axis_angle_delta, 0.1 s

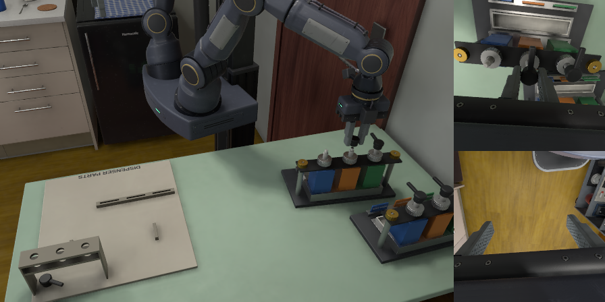R 250 -279 304, 0 0 -100, 0 100 0, 110. L -150 648 187, 0 1 -100, -95 32 0, 24. Base. Camera 510 1196 775, -37 -69 -62, -88 47 1

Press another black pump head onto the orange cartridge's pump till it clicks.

left position: 0.0 0.0 -0.3; gripper: 0.0
base: 0.0 0.0 0.0
